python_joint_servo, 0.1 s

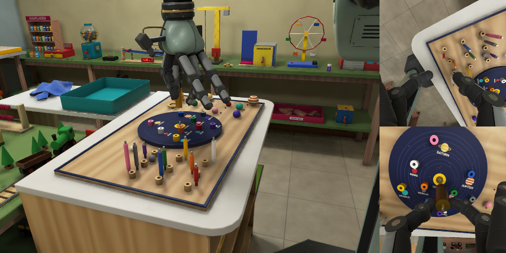R joints 106 -2 -118 73 -69 22 -118, 575 19 163, 1 -5 -100, 24 -97 5, 16, tips 0 -18 144, 23 88 141, 0 16 146, -23 88 141. L joints -24 122 26 128 -69 21 -61, 406 359 255, 0 -1 -100, 89 -45 0, 30, tips 0 25 145, 23 -101 131, 0 -23 147, -23 -101 131. Torso joints 759. Base. Camera 162 891 435, 36 -84 -40, -92 -38 -3
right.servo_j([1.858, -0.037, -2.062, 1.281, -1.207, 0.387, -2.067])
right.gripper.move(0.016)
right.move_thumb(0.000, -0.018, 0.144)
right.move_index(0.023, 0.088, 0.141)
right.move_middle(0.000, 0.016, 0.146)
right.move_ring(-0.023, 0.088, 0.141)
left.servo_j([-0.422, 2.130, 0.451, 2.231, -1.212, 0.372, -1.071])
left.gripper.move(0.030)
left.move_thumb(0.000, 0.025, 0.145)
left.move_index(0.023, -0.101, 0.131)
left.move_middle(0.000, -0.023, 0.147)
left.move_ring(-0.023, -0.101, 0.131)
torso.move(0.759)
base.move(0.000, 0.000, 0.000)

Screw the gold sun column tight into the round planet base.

right.servo_j([1.848, -0.045, -2.065, 1.275, -1.201, 0.380, -2.066])
right.gripper.move(0.002)
right.move_thumb(0.000, -0.003, 0.138)
right.move_index(0.023, 0.089, 0.140)
right.move_middle(0.000, -0.007, 0.136)
right.move_ring(-0.023, 0.089, 0.140)
left.servo_j([-0.422, 2.131, 0.452, 2.232, -1.211, 0.372, -1.070])
left.gripper.move(0.031)
left.move_index(0.023, -0.103, 0.129)
left.move_ring(-0.023, -0.103, 0.128)
